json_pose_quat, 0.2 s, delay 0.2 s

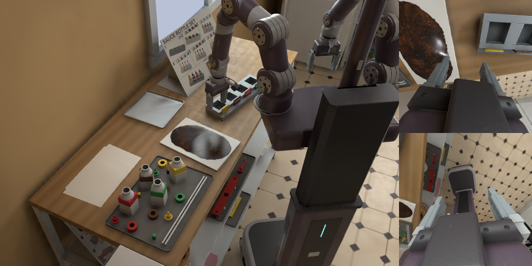R 335 -100 262, 0 0 -100, 0 -100 0, 94. L 316 342 126, 2 0 -100, 55 -83 1, 68. Base. Camera -969 576 1165, 73 -9 -68, -12 -99 0
{"right": {"position": [0.335, -0.100, 0.262], "rotation": [0.000, 1.000, 0.000, -0.001], "gripper": 0.094}, "left": {"position": [0.316, 0.342, 0.126], "rotation": [0.002, 0.957, 0.289, 0.008], "gripper": 0.068}, "base": [0.000, 0.000, 0.000]}

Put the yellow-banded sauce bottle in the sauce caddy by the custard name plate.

{"right": {"rotation": [0.001, 1.000, 0.000, 0.000]}, "left": {"position": [0.225, 0.413, 0.136], "rotation": [-0.003, 0.964, 0.264, -0.002]}}
